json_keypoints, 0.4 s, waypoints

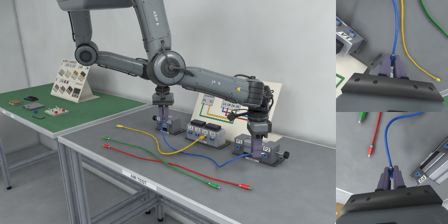R 370 -399 100, -1 0 -100, 59 81 0, 13. L 338 131 100, 0 0 -100, -70 71 0, 13. Base. Camera -451 -1077 591, 53 79 -30, 82 -57 -5
{"right": {"points": [370.2, -399.3, 219.6, 359.7, -412.8, 99.6, 379.3, -385.7, 99.5]}, "left": {"points": [337.8, 130.9, 219.9, 326.4, 143.0, 99.8, 350.0, 119.2, 99.9]}, "base": [0.0, 0.0, 0.000]}

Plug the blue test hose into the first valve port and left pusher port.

{"right": {"points": [383.4, -352.7, 217.8, 381.3, -362.2, 97.7, 385.0, -342.6, 97.8]}, "left": {"points": [338.2, 90.3, 219.3, 333.9, 98.7, 99.2, 342.6, 80.7, 99.3]}}
